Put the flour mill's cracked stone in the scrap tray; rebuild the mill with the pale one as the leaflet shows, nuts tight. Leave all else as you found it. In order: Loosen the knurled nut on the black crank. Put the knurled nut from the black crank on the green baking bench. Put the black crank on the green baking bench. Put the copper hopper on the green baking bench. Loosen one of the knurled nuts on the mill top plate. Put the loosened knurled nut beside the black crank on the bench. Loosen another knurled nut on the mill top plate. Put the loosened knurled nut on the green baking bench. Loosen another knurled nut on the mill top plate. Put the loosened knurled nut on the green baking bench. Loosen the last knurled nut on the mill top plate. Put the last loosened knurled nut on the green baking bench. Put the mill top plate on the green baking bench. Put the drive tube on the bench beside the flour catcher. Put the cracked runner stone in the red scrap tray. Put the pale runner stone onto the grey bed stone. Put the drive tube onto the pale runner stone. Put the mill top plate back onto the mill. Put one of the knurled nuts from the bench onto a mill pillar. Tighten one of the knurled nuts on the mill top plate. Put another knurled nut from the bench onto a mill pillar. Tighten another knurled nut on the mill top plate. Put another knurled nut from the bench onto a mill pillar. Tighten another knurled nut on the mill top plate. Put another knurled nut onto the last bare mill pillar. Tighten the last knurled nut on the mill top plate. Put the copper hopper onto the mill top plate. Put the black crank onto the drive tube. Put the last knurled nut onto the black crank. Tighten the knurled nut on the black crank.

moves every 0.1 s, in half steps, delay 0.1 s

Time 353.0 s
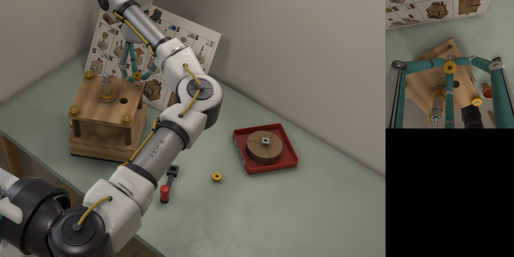C548 R480768540499600500537500407022t500483698i515509699m484509699e517709456

R502508507501480498500
R502508504500486500500
R500510503500492500500
R500510500
R498510499
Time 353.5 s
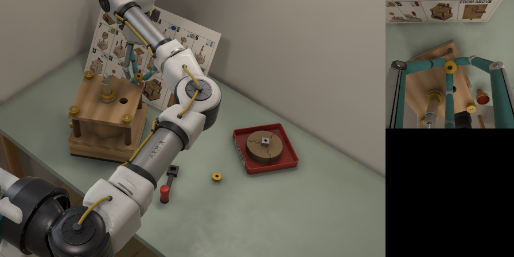C548 R481770541500600500548500412022t500483698i515509699m484509699e517710456

R497510498
R496510499
R496510499
R496510499
R497510498
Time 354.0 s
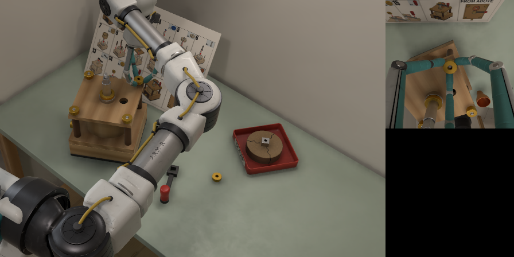C548 R481773541500600500548500412022t500483698i515509699m484509699e517712456

R498510499
hold
R498498499
hold
R497498500
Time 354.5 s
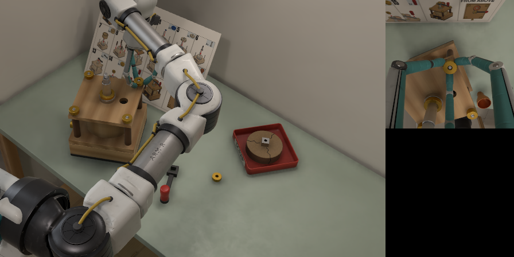C548 R481774541500600501548501412022t500484698i515509699m484509699e517713456

Rm518492493
hold
hold
R497498500500546500500
R497498500500592500500
R498498499500626500500e498498503
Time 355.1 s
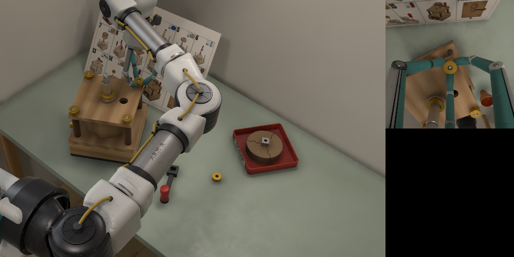C548 R481774541500600500536500407022t500484698i515508699m485510699e517713457

R497500498500636500500t500510497i482491493m517489493
R497500498500640500500
R496500499500640500500e496496502
R497500500500640500500
R497498500500640500500
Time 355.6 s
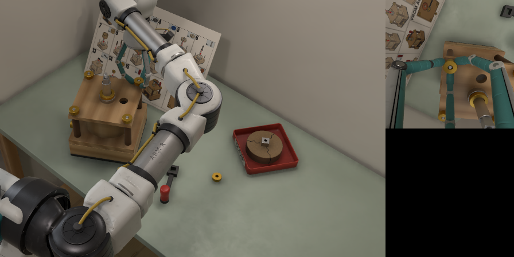C548 R481774541500600500439500421022t500484698i516508699m485510698e517713456

R496500499500640500500i480492493m516489494e496492502
R496500499500640500500
R496498499500640500500
R497500500500640500500
R497500500500640500500e498494499
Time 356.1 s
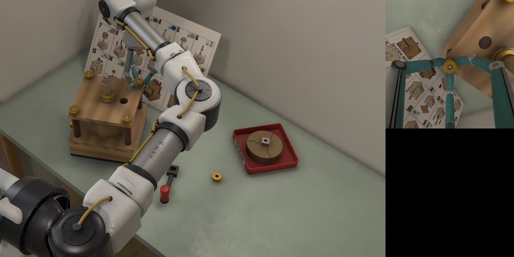C548 R481774541500600500401500513022t500483699i516508699m485509698e517711456

R497500500500640500500
R497500500500640500500
R497500500500640500500i480493493m515491495e497494500
R497500500500640500500
R497500500500640500500
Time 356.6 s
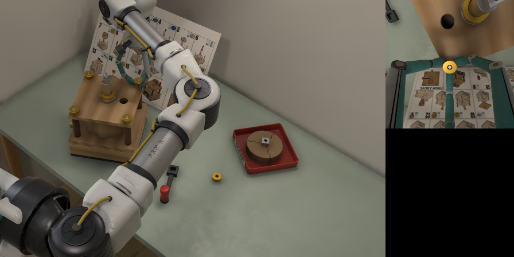C548 R481774541500600500462500592022t500483699i515508699m485509699e516710456

R497500500500642500500e499496502
R499500502500642500500
R499500502501640498500m517491494e498490499
R499500502501640498500
R497500500500640500500
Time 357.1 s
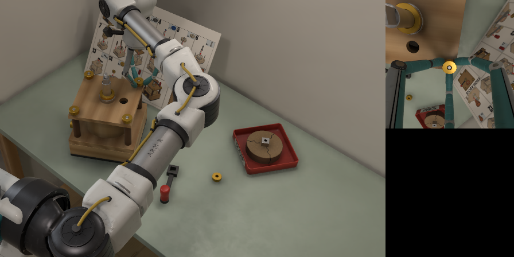C548 R481774541500600500561500579022t500483699i514508699m484508699e516708456

R498500499500640500500e500490497
R498500499500640500500i483492494
R498500499501640498500
R497500500500640500500e498492499
R498500499500632500500
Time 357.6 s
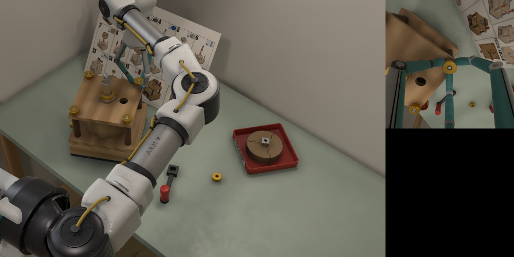C548 R481774541500600500599500486022t500483698i514508699m484508699e516705456

R497500500500594500500
hold
hold
R497500500500504500500
hold
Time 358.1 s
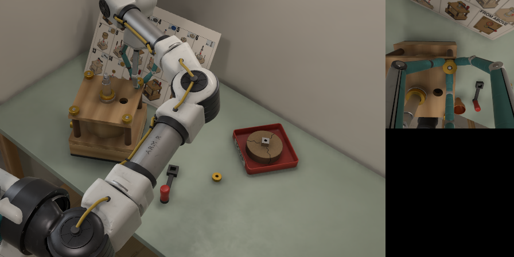C548 R481774541500600500579500439022t500483698i514509699m484509699e516704456

hold
R497498500i483491493m518491493
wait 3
R497500498t500506498i490494496m511495496
R497500498501494498500t500501500i498499500m502499500
R497500498500452500500t500499500i501500500m499500500
R498500499500404500500t500499500i501501500m499501500
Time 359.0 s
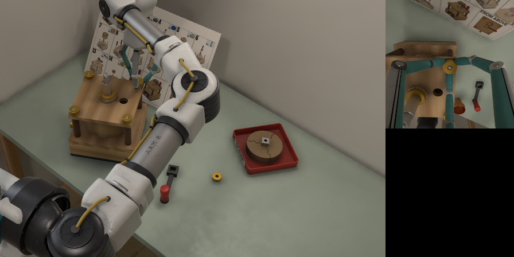C548 R481774541500600500581500441024t500482699i515509699m483509699e516704456

R498500499500370500500t500498500i501500500m499502500e502514501
R498500499500356500500t500498500i502500500m498502500
R497498498500352500500t500497500i502501500m498501500
R497498498500350500500e499516504
R498496499500350500500t500499500i502501500
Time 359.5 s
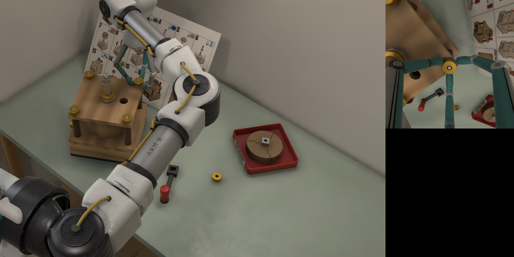C548 R481775541500600500594500534031t500478699i518510699m480511699e516707456

R498496499500350500500t500499500i502501500e499510502
R497498498500350500500i502501500m500501500
R496498499500350500500t500499500
R497498498500350500500e499510502
R498498499500352500500t500499501m499500500
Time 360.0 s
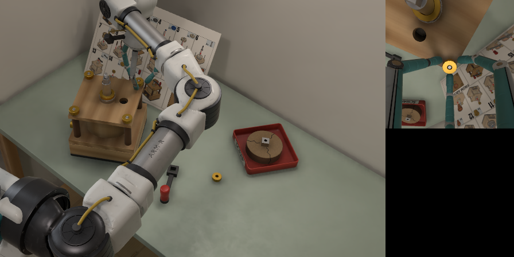C548 R481775541500600500510500599034t500477699i520512699m480512699e517709456

R497498498500352500500
R497498498500350500500e499508502
R497498500500350500500
R498496499500350500500
R497498498500350500500e499510502
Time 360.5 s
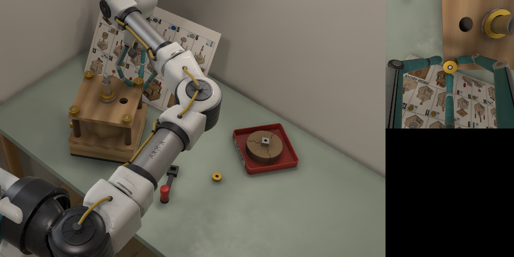C548 R481774541500600500415500553035t500476700i520512699m479512699e517711456

R497498498501350498500
R498498499501352498500e499504502
R498496499500352500500
R498498499500350500500
R497498498500358500500t500504500i498499500m502499500e499506502
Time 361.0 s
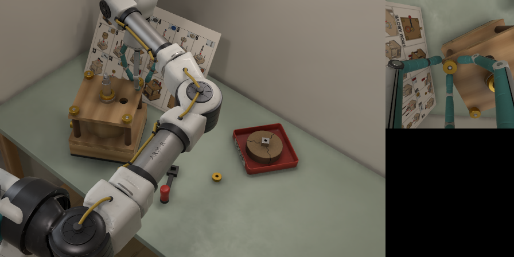C548 R481774541500600500415500447035t500476700i521512699m479512699e517712456

R497498498500398500500t500506500i496498500m504498500
R496496499500454500500t500506500m504498500
R497498500500530500500t500504500i496498500m504498500
R496498499500592500500t500503499m503498499e497498500
R497498498500630500500t500507497i493496497m508495497
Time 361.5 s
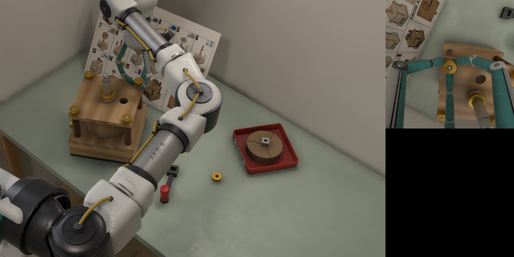C548 R481774541500600500444500417025t500482700i516510699m483510700e517713456

R497498498501644498500t500511496i488493495m512492495
R497498498500648500500t500511496i487493495m512492495e499496502
R498496499500650500500t500512496i486493495m513491495
R498496499500650500500t500513496i485492495m515491495
R498496499500650500500i485492494e497490500
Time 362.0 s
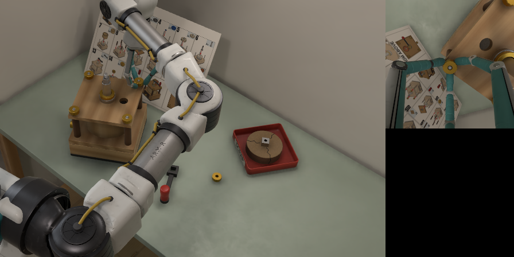C548 R481775541500600500401500510022t500483699i515509699m484509699e517712456

R498496499500650500500m515490494
R497496500500650500500i484491494
R497498500500650500500e496494502
R497498500500650500500
R498496499500650500500i483493494m513490495
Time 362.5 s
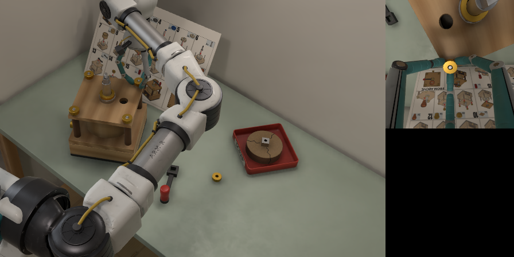C548 R481775541500600500466500594022t500483699i516508699m486510698e517710456

R498496499500650500500e497492500
R498496499500650500500
R498496499500650500500
R498498499500650500500e496490502
R500496500500650500500
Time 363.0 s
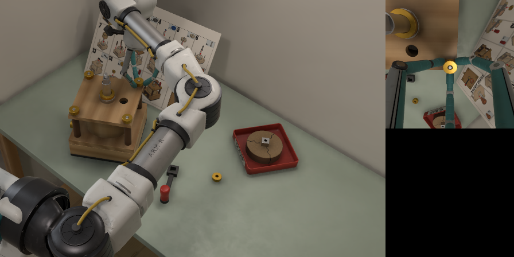C548 R481775541500600500570500572022t500483699i516509699m485509699e517708456

R498496499500650500500
R498496499500650500500e496490502
R500496497500650500500
R500496497498642499500e493486502
R500498497500600500500
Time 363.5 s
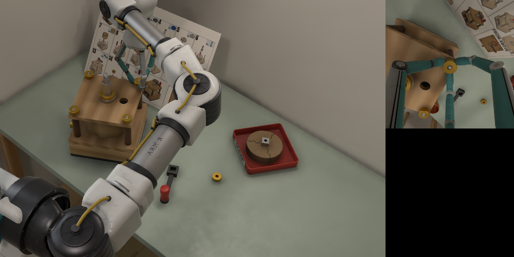C548 R481775541499600500595501468022t500483699i515509699m485509699e517706455

hold
R500496497501518498500
hold
hold
hold
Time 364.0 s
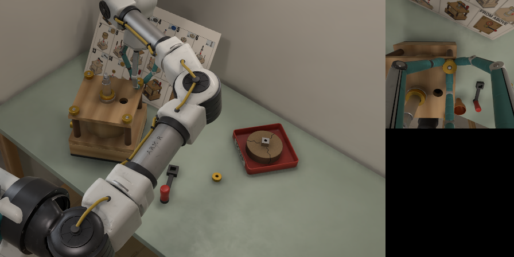C548 R481775541500600500579500438022t500483699i515509698m484508699e517704455

R498496499500500500500t500507498i492496497m507495497
R498496499500494500500t500501500i500500501m500500501
R498496499500452500500t500499500i501501500m499501500
R497498498498404499500t500499500i501501500m499501500e495510504
R497498498498368499500t500498499i502501499m499501499
R497500498500354500500t500498500i503501500m498501500
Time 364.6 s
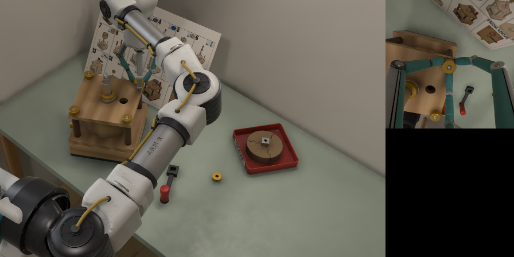C548 R481774541500600500595500468027t500480700i516510699m482509699e517705455

R497500498500350500500i502501500m499501500e499518504
R498498499500350500500t500498500
R498496499500350500500i501501500m499501500e496510505
R496498499500350500500i502501501
R496498499500350500500e496512505
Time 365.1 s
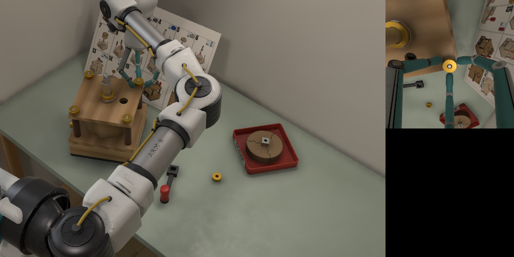C548 R481774541500600500570500571032t500477699i519511699m481511699e517708456

R496498499500350500500
R497498498500352500500e496510505
R497498498500352500500
R498498499500350500500e497504500
R498498499501350498500
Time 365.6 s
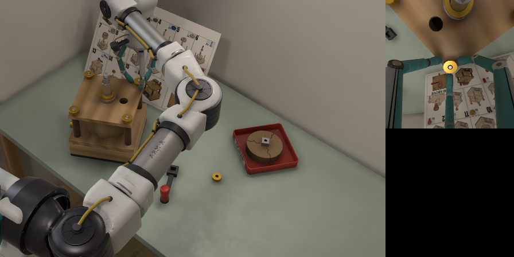C548 R481774541500600500467500594033t500477699i520512700m480511699e517710456

R497498500501350498500
R496500499500350500500
R497498500500350500500e498508503
R497498498500352500500
R497496498501352498500
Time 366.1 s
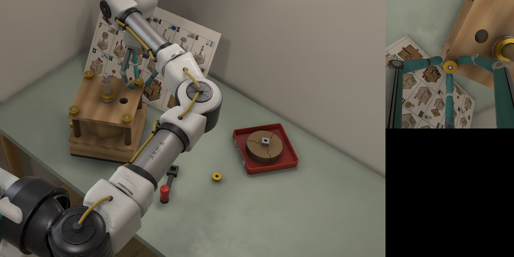C548 R481775541500600500401500511033t500477699i520512700m480511699e517712456

R497496498501350498500e498506503
R498498499500350500500
R498498499500358500500t500502501i498498500m502500501
R498500499500400500500t500504501i496497500m503498501
R496498499500454500500t500505500i495497500m504498500e497498500
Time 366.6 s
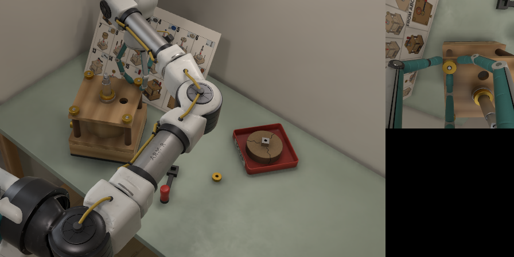C548 R481775541500600500444500417031t500478700i519511700m481511700e517713456

R496498499501530498500t500502499i499499499m502499499
R496498499501592498500t500505498i494497498m507496498
R498498499500630500500t500509497i489494496m512493496e499496502
R498498499500644500500t500511497i487493496m512492496
R498498499500648500500t500511497i486494496m512492496
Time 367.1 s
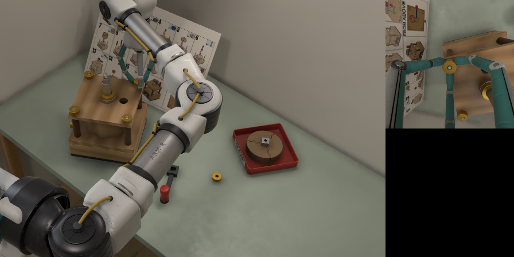C548 R481775541500600500416500446023t500482699i516508699m485510699e517713456

R498498499500650500500t500511497i484492495m513490495e498494499
R498498499500650500500t500512496i483491494m515489494
R498496499500650500500m515488494
R498498499500650500500e498498503
R498498499500650500500
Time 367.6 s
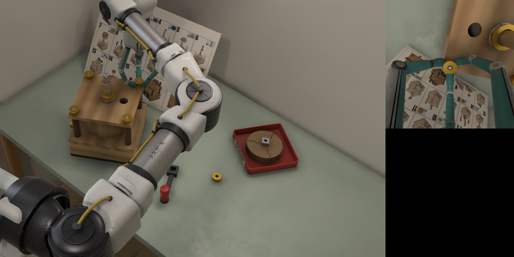C548 R481775541500600500415500553022t500483699i515508699m485510699e517711456

R498498499500650500500e496488502
R498498499500650500500
R498498499500650500500
R498498499500650500500i482492493
R498498499500650500500e496492502
